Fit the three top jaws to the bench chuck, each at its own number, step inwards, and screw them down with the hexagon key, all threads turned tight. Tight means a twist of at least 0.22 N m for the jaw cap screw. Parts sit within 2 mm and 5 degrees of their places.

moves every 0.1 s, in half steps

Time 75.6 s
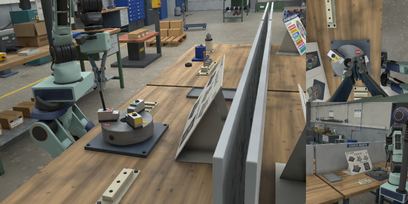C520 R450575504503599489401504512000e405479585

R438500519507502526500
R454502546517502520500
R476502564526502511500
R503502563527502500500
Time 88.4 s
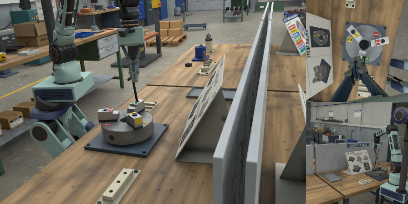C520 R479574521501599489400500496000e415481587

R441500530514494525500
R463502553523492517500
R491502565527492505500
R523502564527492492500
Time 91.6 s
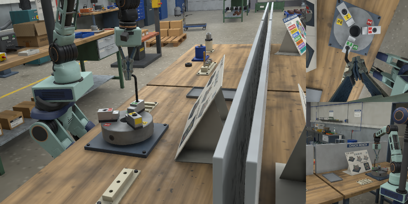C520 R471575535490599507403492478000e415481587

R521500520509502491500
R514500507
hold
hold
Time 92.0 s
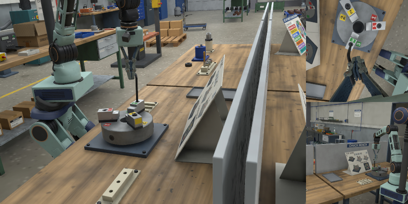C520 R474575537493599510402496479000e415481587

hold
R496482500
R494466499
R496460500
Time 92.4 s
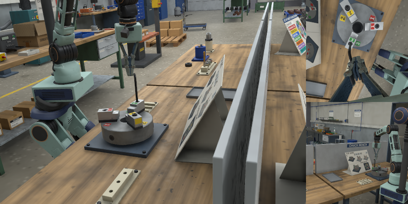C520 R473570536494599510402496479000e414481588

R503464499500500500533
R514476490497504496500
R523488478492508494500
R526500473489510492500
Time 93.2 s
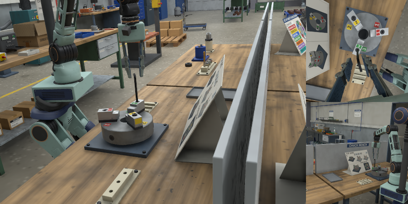C520 R479570531500600502401500486033e415481587

R497540501
R497530501
R498520499
hold
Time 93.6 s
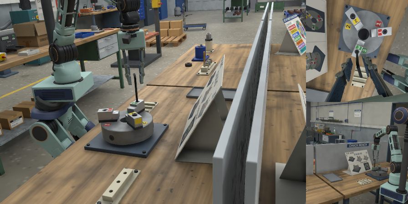C520 R478578530500600502401500486033e416482586

R500502500
hold
hold
R500500500500500500467
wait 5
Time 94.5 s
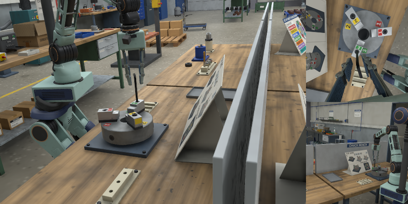C520 R478578531500600502401500486028e416482586

hold
hold
hold
hold
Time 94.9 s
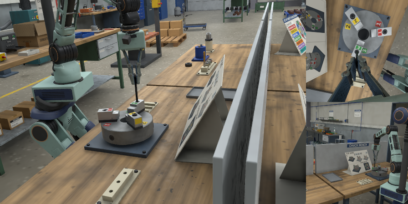C520 R478578530500600502401500486007e416482586

hold
hold
R501500498502532496500
R499500497505564496500
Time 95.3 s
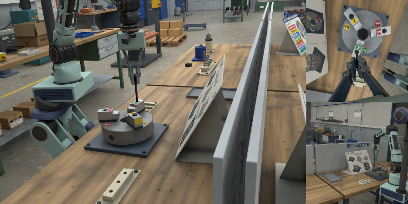C520 R478578530500600503400500495007e416482586

R500500496507572495500
R500500496506568497500
R499500497504562497500
R501500498504556497500
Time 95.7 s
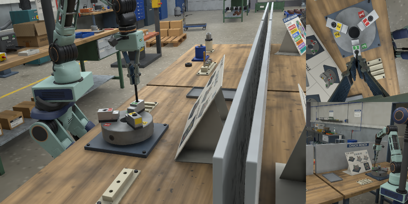C520 R478578529504600506409501540007e417482587

R501500498503552499500e506498510
R501500498503546499500
R500500500500528500500
hold
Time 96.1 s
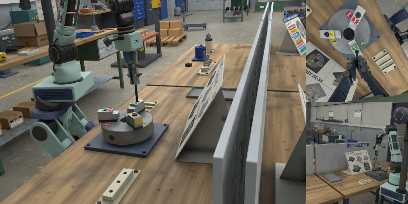C520 R478578529507600506428501569008e417481588

hold
R500500500500488500500
R500498500500476500500
R500484500500482500500
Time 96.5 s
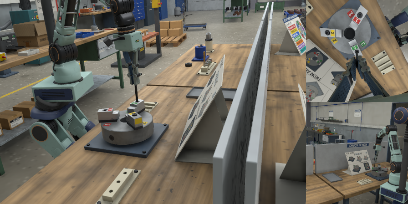C520 R478578529506600506422501563007e417482588

R499470497500494500500
R498466483497498496500
R494480463499498493500
R489492438499496488500
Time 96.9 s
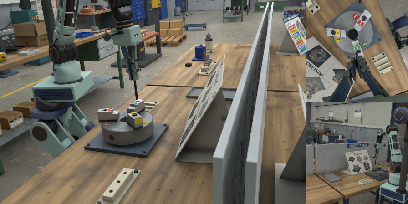C520 R477572525509599506420503560007e416482587

R484498417498496486500
R485500408498496483500
R487500412498494483500
R488500424497496485500
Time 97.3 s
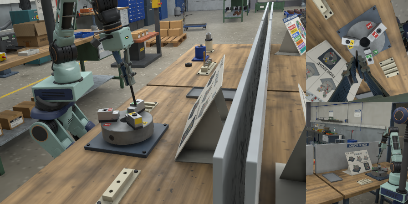C520 R475572509519598506419512558007e415486576

R489500438498498487500
R493502453498498490500
R496506469499498493500
R498508486
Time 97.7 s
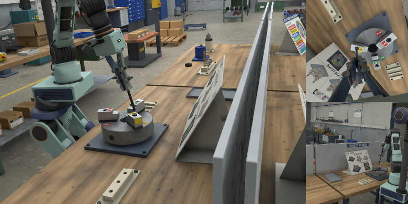C520 R473573496528596506419520556007e414490569

R500504496498500499500
R500502500
hold
hold
hold
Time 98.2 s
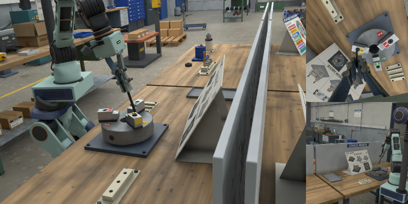C520 R473573495528596505419520556007e414490569

R498504499503504499500
R498510499504506500500
R498510499503504499500
R500508500
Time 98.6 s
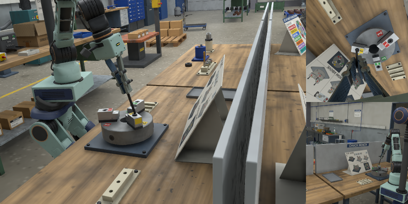C520 R473575495528596506421520558007e414490568

hold
R500504500
R496504500
R493502501501500503500
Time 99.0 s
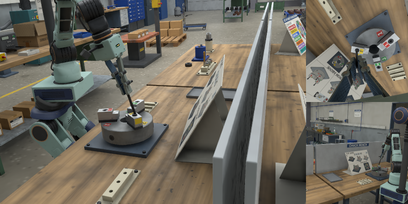C520 R472576495529596506421520558007e414490568

R504500500500500513500
R519498499500500525500
R526500498502500530500
R524502497501500528500
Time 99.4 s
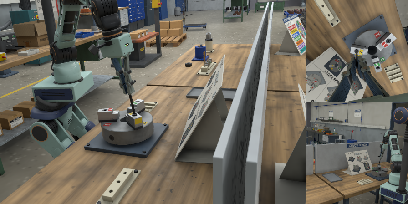C520 R475575495516598507419509558007e422496565

R514504498501500516500
R505506498
R500502500
hold
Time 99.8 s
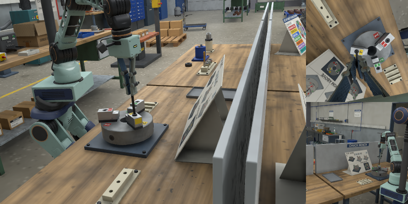C520 R477576495506600508418500558007e426500564

hold
R500500500500500500517
hold
hold
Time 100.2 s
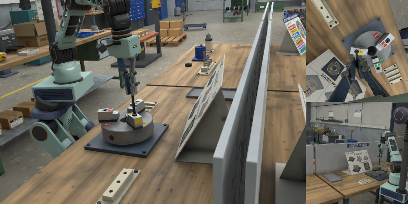C520 R477576495506600508419501558015e426500564

hold
hold
hold
R496500491496500503500
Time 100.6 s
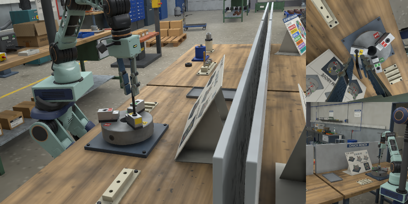C520 R477576494506600507419501558024e426500564

R490498481492500507500
R483492477486500510500
R479486480483500516500
R477482492485500519500
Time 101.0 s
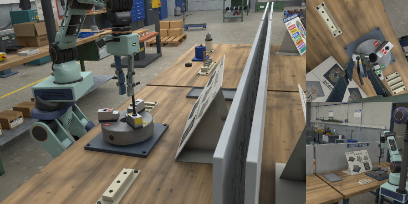C520 R473574490496600497418499558024e427499566

R476486508493500519476
R479494527504498513500
R487498543517494507500
R511502553522492496500
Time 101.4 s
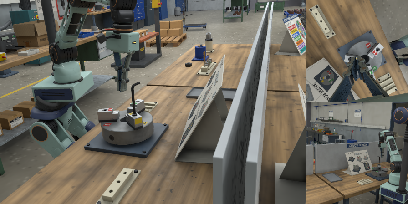C520 R470573495489599500418490556003e428498568

R535502554523492487500
R554500535516492479500
R566502507505492473500
R562502476492492473500
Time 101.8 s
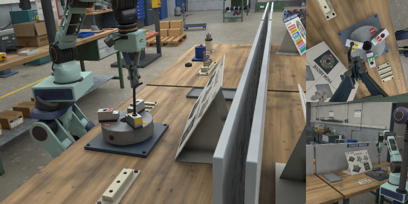C520 R480573503503599511413497550000e427498567

R547500453482492479500
R517498437475492492500e507502504
R490500434471492503500
R462498448476494515500
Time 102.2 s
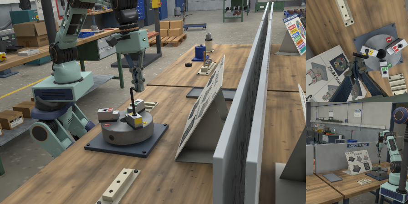C520 R484574489508599492410511542000e428499567

R440498469485494524500
R432500501499492529500
R439500531513492527500
R463500553523494517500
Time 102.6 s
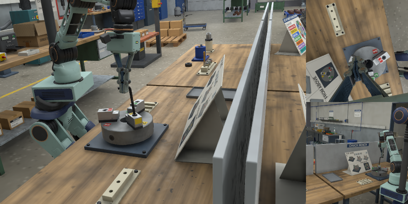C520 R472573490492599493407495538000e429498568

R488502566529494506500
R519502562526492493500
R547502547521492482500
R563502522508492475500
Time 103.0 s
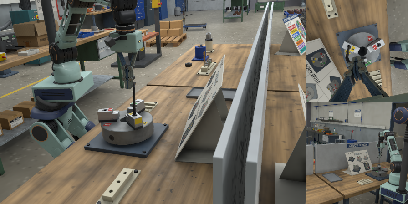C520 R477574503498599511405495530000e427498567

R565502491497492471500
R553500462485492476500
R531500440476492485500
R503500434473492500500
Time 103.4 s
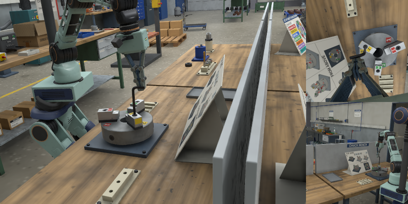C520 R486574496511599501404511524000e427498566

R473498439474494511500
R449498460483494520500
R434498488492492528500
R436500519507492526500
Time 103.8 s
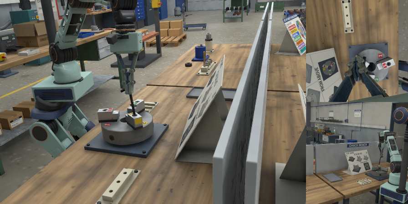C520 R475574488495599490401497517000e428498567

R450502544518494521500
R477502558524494510500
R506502566528492499500
R536502557525492486500
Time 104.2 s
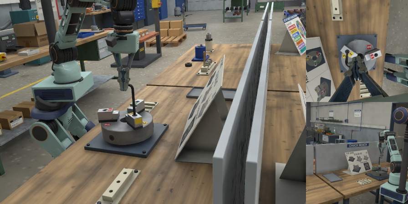C520 R472574500492599507401491510000e427498567

R556502536517492477500
R565502505502492474500
R563500474491492475500
R545500449481492481500
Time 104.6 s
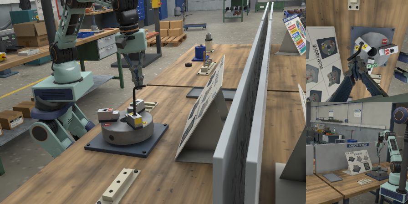C520 R484574501507599508400507505000e426498566

R516500434472492492500e505500507
R483498437472496506500
R459498449478500516500
R438498472488502523500
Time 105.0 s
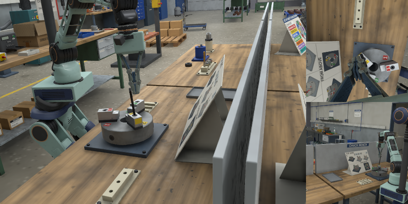C520 R480574487503599489400503500000e427499566

R431500502500502527500
R444500534512502524500
R462502555523502517500
R495502565528502503500
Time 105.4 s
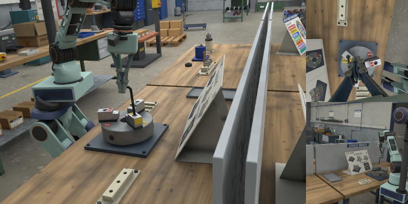C520 R470574495489599500401489500000e427498567

R523502564527502492500
R548502546519502481500
R564502520508502475500
R566500487495500475500
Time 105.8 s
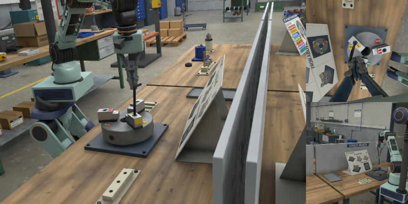C520 R481574503503599511400503501000e426498566

R555500459484500478500
R527500440475502487500
R499500432472502497500
R469498443477500510500
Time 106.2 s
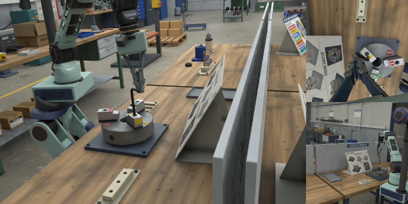C520 R485575490509599494400509500000e426499566

R444498460482502522500
R435500491495502527500
R437500521507502526500
R454502546519502519500
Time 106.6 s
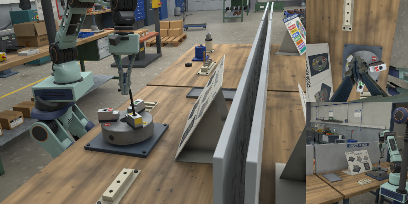C520 R471575490491599493400491501000e427498567

R477500562526502511500
R503502560525502500500e504502500
R522502550520502492500
R526500532514500491500
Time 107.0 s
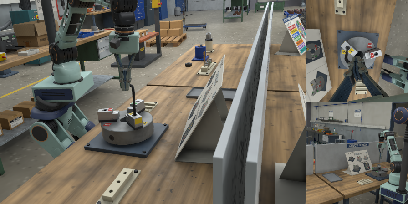C520 R472575501492599508400491500000e427498568

R522500514507500490500
R514502503
R506500501
hold
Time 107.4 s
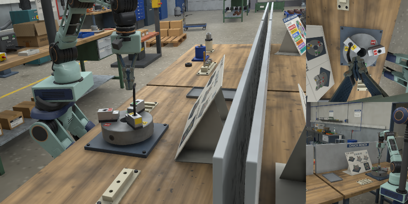C520 R475575503496599511400496500000e427498567

hold
R497484501
R496466500
R496460500
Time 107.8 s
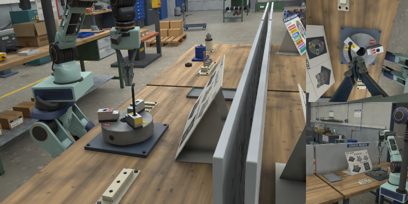C520 R475570503496599511400496500000e427498567

R501466498500500500533
R511476488495500497500
R517490475491502495500
R520500470489502494500
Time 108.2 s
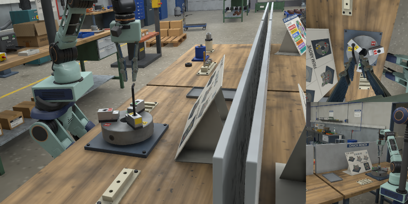C520 R477566500498600508400498501018e427498567

R518510469488502494500
R511526483
R503538495
R498544499
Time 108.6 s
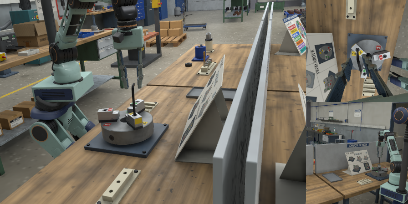C520 R479572496500600502400500502033e427499566

R496540500
R496530500
R498520499
R500510500
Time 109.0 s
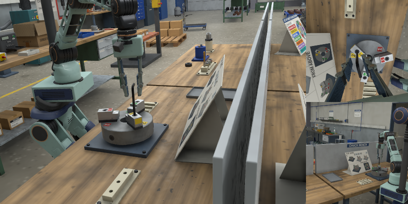C520 R478578496501600502400501502033e427499566

hold
hold
hold
R498498499500500500467
hold
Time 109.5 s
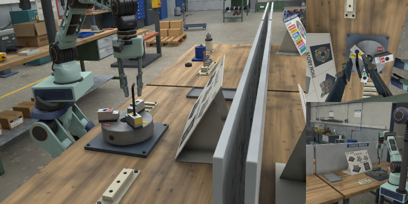C520 R478578496501600502400501502028e427499567

R500500500
hold
hold
hold
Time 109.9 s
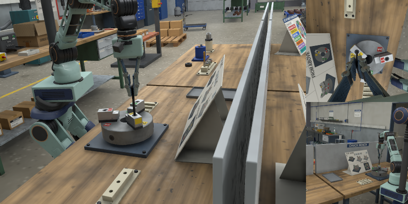C520 R478578496500600502400500502007e427499567

hold
hold
hold
hold
R501500498502532496500
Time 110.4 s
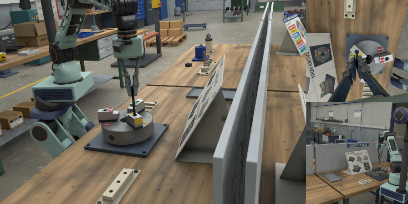C520 R478578496500600502400500505007e428499567

R500500496504566493500
R500500496505574494500
R500500496505572496500
R502500496504564497500
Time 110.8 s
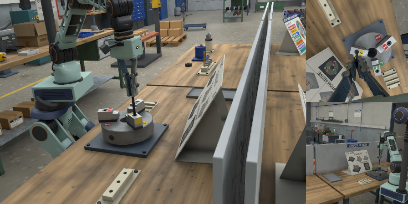C520 R478578495504600505414501551007e428499566

R501500498504558497500
R501500498502554496500
R500500500501548498500
R502500501500528500500
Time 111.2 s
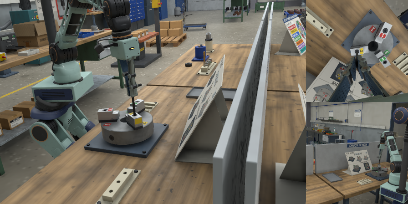C520 R478578495508600504442501582008e428498567

hold
R502500501502504501500
hold
R500500500502500501500
R500500500502486501500
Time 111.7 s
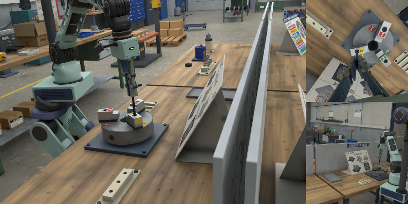C520 R478578495508600504444501583008e428498568

R500500500500474500520
R500500500500482500500
R500500500500494500500
hold
